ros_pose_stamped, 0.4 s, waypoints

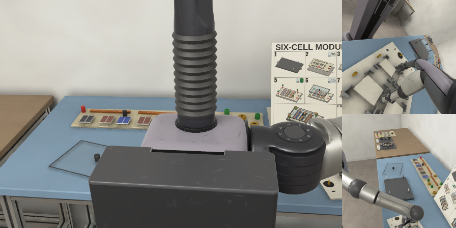R 458 -404 17, 0 0 -100, -21 98 0, 81, tips 13 -8 104, 20 87 105, 5 87 105, -8 34 56. Base. Camera -544 -68 694, 88 16 -45, 15 -99 -5
pose: {position: {x: 0.4581, y: -0.4045, z: 0.0169}, orientation: {x: 0.104, y: -0.995, z: 0.000, w: 0.001}}
gripper: {position: 0.0806}
thumb: {thumb_x: 0.0129, thumb_y: -0.0076, thumb_z: 0.1038}
index: {index_x: 0.0197, index_y: 0.0867, index_z: 0.1052}
middle: {middle_x: 0.0052, middle_y: 0.0869, middle_z: 0.1052}
ring: {ring_x: -0.0083, ring_y: 0.0336, ring_z: 0.0557}
base: {forward: 0.0000, left: 0.0000, turn_left: 0.000}

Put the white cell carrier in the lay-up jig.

pose: {position: {x: 0.4582, y: -0.4041, z: 0.0142}, orientation: {x: 0.109, y: -0.994, z: 0.000, w: 0.000}}
gripper: {position: 0.0735}
thumb: {thumb_x: 0.0129, thumb_y: -0.0006, thumb_z: 0.1038}
index: {index_x: 0.0197, index_y: 0.0827, index_z: 0.1051}
middle: {middle_x: 0.0052, middle_y: 0.0807, middle_z: 0.1049}
ring: {ring_x: -0.0085, ring_y: 0.0342, ring_z: 0.0554}
base: {forward: -0.0002, left: 0.0000, turn_left: 0.000}
